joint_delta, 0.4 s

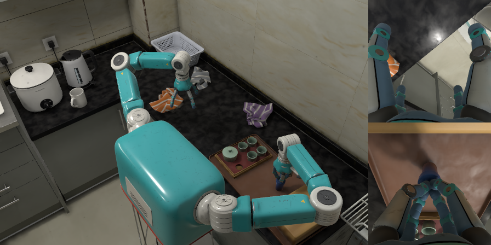R joints 86 59 -73 110 93 -86 -61, 449 -202 83, 0 0 -100, -64 77 0, 0, tips 0 -5 124, 8 0 126, 0 7 125, -9 0 125. L joints 96 95 -62 127 -62 99 -33, 339 331 242, 0 1 -100, 0 -100 -1, 126, tips 0 73 123, 73 0 123, 0 -73 123, -73 0 123. Torso joints 301. Base. Camera -329 -707 1259, 39 61 -69, 81 -59 -7

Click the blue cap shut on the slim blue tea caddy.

R497498498500496503501500t500506497i489500494m500492495r508500495
